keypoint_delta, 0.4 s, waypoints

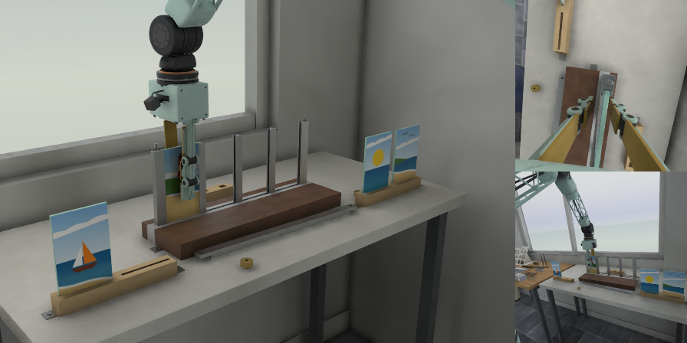R -171 452 1287, 0 100 -1, -65 0 76, 40. Base. Camera 567, 0 31 95, 100 -1 0

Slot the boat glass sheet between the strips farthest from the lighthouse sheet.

R496356490 B500500500
